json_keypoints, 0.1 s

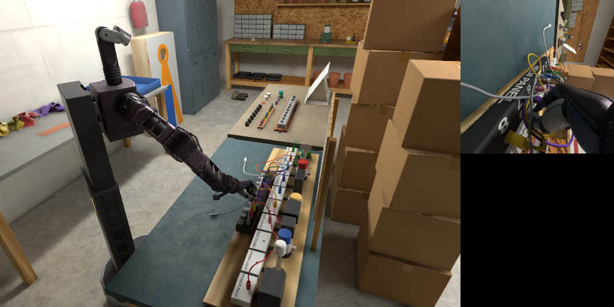R 401 -496 70, 42 -61 -67, 82 58 -1, 1, tips 11 31 105, 13 51 106, 6 38 53, -9 36 47, -19 35 43. Base. Camera -213 -1215 838, 49 72 -50, 82 -57 -2
{"arm": {"points": [350.5, -422.6, 150.1, 392.8, -501.9, 70.0, 410.1, -489.7, 69.8], "thumb": [11.2, 30.7, 104.6], "index": [12.8, 51.1, 105.9], "middle": [5.9, 37.8, 52.5], "ring": [-9.0, 36.3, 47.4], "little": [-18.7, 34.8, 43.0]}, "base": [0.0, 0.0, 0.000]}

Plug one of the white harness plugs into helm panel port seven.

{"arm": {"points": [349.4, -424.5, 143.8, 392.0, -503.5, 63.5, 408.3, -492.0, 63.3], "thumb": [16.1, 58.7, 90.6], "index": [18.8, 22.1, 90.9], "middle": [5.8, 37.8, 52.4], "ring": [-9.1, 36.5, 47.2], "little": [-17.6, 34.0, 43.6]}, "base": [0.1, 0.1, 0.000]}
